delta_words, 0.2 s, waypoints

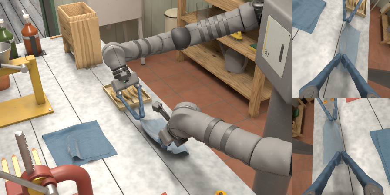R -50 780 1057, 36 80 -47, -89 15 -43, 1. L 41 780 903, -20 80 56, 84 -15 52, 1. Camera 1701, -2 55 83, 100 3 0

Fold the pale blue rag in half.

R left 19 down 30 near 11 tipleft 1 close 1 L left 19 down 30 near 11 tipaway 0 close 1
